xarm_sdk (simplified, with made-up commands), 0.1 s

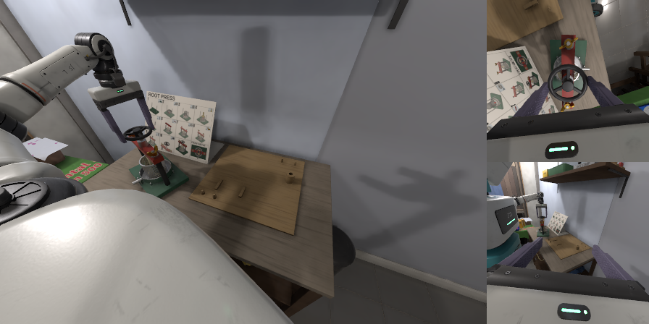R 376 -294 410, 22 96 -19, 97 -23 -6, 128. L 247 701 237, 0 0 -100, -99 -16 0, 98. Base. Head 43 41. Camera 131 58 551, 55 51 -66, 68 -73 0
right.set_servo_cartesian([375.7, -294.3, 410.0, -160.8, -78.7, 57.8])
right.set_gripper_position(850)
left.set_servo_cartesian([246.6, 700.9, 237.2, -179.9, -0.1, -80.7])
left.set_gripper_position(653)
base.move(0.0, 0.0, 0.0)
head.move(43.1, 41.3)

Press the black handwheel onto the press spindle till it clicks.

right.set_servo_cartesian([375.7, -294.3, 410.0, -160.7, -78.7, 57.7])
left.set_servo_cartesian([246.8, 700.8, 232.4, -180.5, 0.1, -80.7])
left.set_gripper_position(587)
head.move(43.0, 41.3)
